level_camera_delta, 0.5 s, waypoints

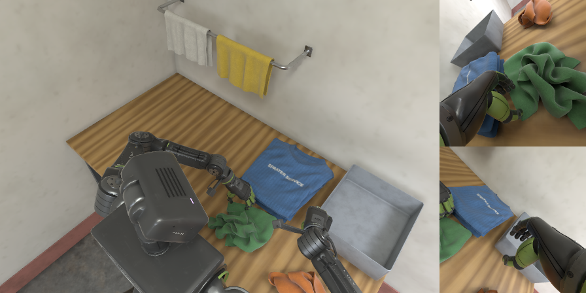R 286 916 436, 8 98 17, 43 -19 88, 50, tips 15 14 124, 21 79 125, 4 79 125, -13 79 121, -28 81 109. L 77 1089 612, -1 100 -1, -93 -1 36, 51, tips 15 -14 124, 21 -80 125, 4 -80 125, -12 -80 121, -28 -83 110. Base. Camera 1924, 0 76 65, 100 0 0

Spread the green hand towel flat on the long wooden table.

R500500500500500500499t500500500i500500500m500500500r500499500l500499500 L500517501500500500499t500500500i500500500m500500500r500500500l500501500 B500500500
